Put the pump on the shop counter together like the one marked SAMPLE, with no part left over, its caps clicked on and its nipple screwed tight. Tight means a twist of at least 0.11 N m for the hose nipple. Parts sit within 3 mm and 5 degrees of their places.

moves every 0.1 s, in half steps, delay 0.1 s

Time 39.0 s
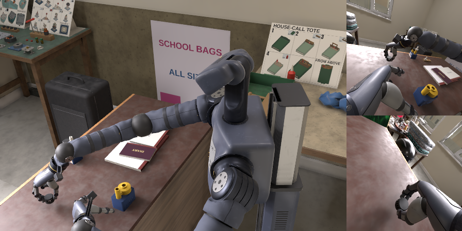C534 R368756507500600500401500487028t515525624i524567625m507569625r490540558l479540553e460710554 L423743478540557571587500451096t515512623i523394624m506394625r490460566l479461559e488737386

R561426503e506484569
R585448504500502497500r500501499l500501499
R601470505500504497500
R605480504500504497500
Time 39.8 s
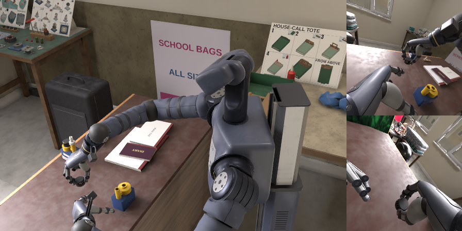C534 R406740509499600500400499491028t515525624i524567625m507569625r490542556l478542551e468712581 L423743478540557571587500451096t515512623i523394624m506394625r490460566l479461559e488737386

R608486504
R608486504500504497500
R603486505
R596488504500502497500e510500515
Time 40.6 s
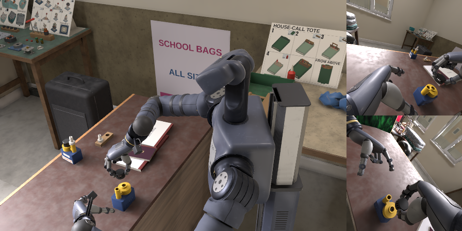C534 R440736511499600500400499495028t515525624i524567625m507569625r490542556l478542551e473713588 L423743478540557571587500451096t515512623i523394624m506394625r490460566l479461559e488737386

hold
hold
hold
R503524500
R506546497
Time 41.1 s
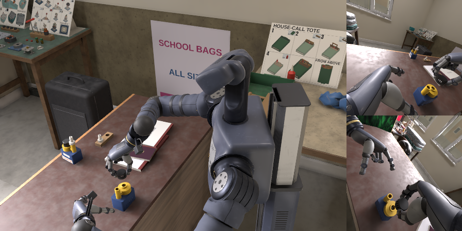C534 R441736510500600500400500495028t515525624i524567625m507569625r490542556l478542551e473714588 L423743478540557571587500451096t515512623i523394624m506394625r490460566l479461559e488737386

R506550497
R503540497
R501534499
R501528499
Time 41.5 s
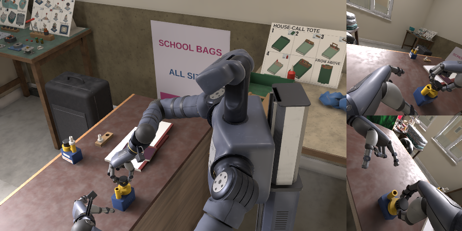C534 R442746510500600500400500495028t515525624i524567625m507569625r490542556l478542551e476719589 L423743478540557571587500451096t515512623i523394624m506394625r490460566l479461559e488737386

R501524501
R501520501
hold
hold
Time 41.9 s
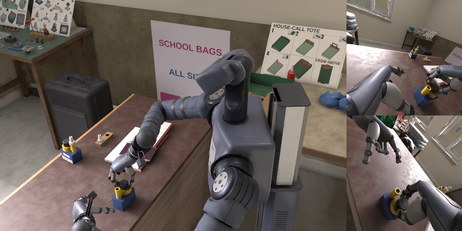C534 R442749510499600500400499495028t515525624i524567625m507568625r490542556l478542551e477721589 L423743478540557571587500451096t515512623i523394624m506394625r490460566l479461559e488737386

hold
R500506500t501509498i499495499m500495499
R500502500t500501500i500500501m500500501
R500500500t500499500i500502500m500502500
R501494501t500498500i500503500m500503500
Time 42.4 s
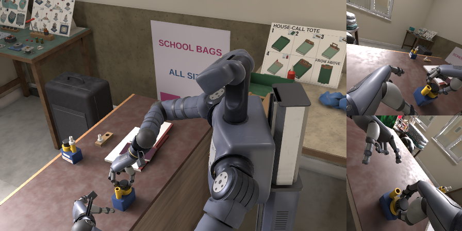C534 R442749510500600500400500495031t515523624i524569626m507570625r490542556l478542551e477721589 L423743478540557571587500451096t515512623i523394624m506394625r490460566l479461559e488737386

R500470503t500497500i500504500m500504500
R495446511t500501500i500499500m500499500
R482448539500490500500t500493500i500508500m500507500r500499502l500499501e511462541
R470468568500478500500t500497500i500504500m500503500r500499504l501497503e542462577
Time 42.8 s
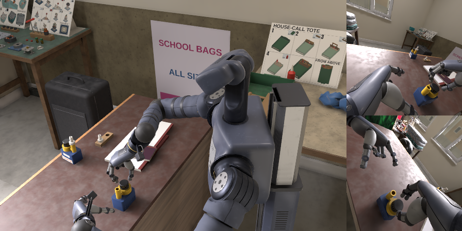C534 R440741513500600500400500492037t515521624i524572626m507573625r490542557l478541552e477716592 L423743478540557572587500451096t515512623i523394624m506394625r490460566l479461559e488737386

R464490590499474499500t500494500i500507500m500506500l501498505
R461506596499472499500t500497500i500502500m500502500r500499506l500500504
R458514596500472500500l500500503
R458516596499472501500t500499500r500500504
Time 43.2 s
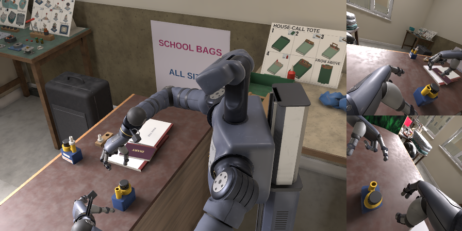C534 R432741533501600500404501473047t515515624i524578626m507578625r490540563l478540557e491711610 L423743478540557571587500451096t515512623i523394624m506394625r490460566l479461559e488737386

R458514596499472501500t500501500r500500502l500500502
R459516597500472500500i500499500m500499500r500500502
R459514594500474500500l501500502
R459516594500474500500
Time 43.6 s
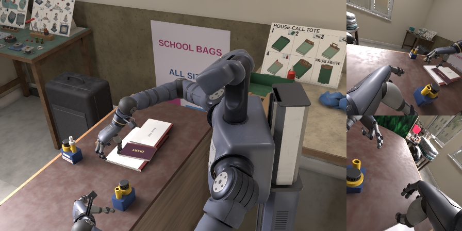C534 R423744553501600500411501454046t515516624i524577626m507577625r490540566l478539559e503707618 L423743478540557571587500451096t515512623i523394624m506394625r490460566l479461559e488737386

R459514594499472501500t500501500
R458514596500472503500i499498500
R459514597501472501500t500505499i499496499m499497499r500500499l500500499
R459516594500472500500t500501500i500499500m499500500l500499500
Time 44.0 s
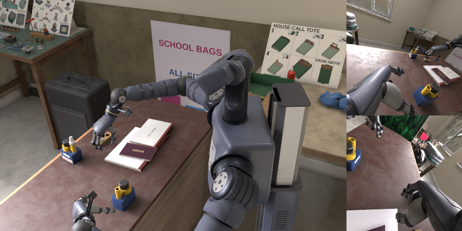C534 R414747573501600500422500437043t515518624i523575625m506576625r490540566l479539559e505707619 L423743478540557571587500451096t515512623i523394624m506394625r490460566l479461559e488737386

R459516594500472500500t500504500i500498500m500498500l500500499e470500485
R458518593501472501500t500499500i500501500m500500501r500500501l500500501
R459518591501472501500t500499500
R463520584501474501500
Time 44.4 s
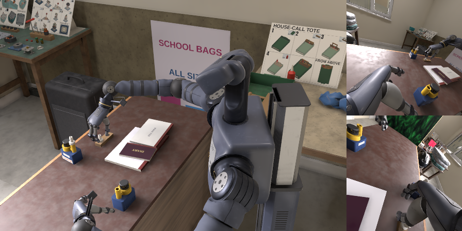C534 R405751593501600499437500422041t515519624i523575625m506576626r490540566l478539560e496708614 L423743478540557571587500451096t515512623i523394624m506394625r490460566l479461559e488737386

R470516568501480501500
R481512548503486500500r500500499
R492506526503492500500
R497502509
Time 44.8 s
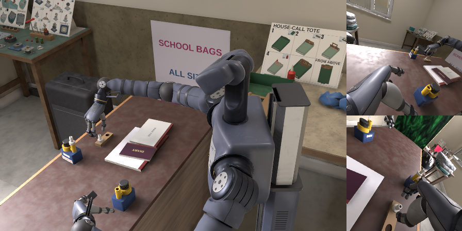C534 R401754604500600499446500416042t515518624i523575625m506576626r490540566l478539560e487707607 L423743478540557571587500451096t515512623i523394624m506394625r490460566l479461559e488737386

hold
hold
hold
R500524500
R497548500t500503500i500496500m500495499
